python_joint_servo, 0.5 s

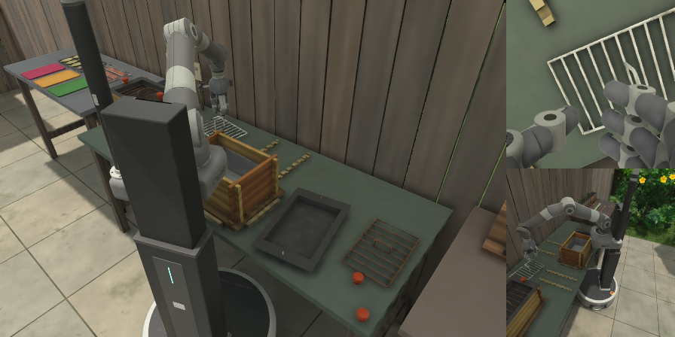R joints -28 57 -20 71 2 67 -48, 710 188 166, -2 -1 -100, 82 58 -2, 21, tips 0 -23 176, 30 21 178, 0 21 178, -30 21 178. Torso joints 827. Base. Camera -773 -557 1016, 75 30 -59, 34 -94 -4
arm.servo_j([-0.483, 0.993, -0.350, 1.233, 0.030, 1.165, -0.846])
arm.gripper.move(0.021)
arm.move_thumb(0.000, -0.023, 0.176)
arm.move_index(0.030, 0.021, 0.178)
arm.move_middle(0.000, 0.021, 0.178)
arm.move_ring(-0.030, 0.021, 0.178)
torso.move(0.827)
base.move(0.000, 0.000, 0.000)

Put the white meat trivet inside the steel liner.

arm.servo_j([-0.422, 1.206, -0.237, 0.890, -0.091, 1.254, -1.184])
arm.gripper.move(0.022)
arm.move_thumb(0.000, -0.024, 0.176)
arm.move_index(0.030, 0.022, 0.178)
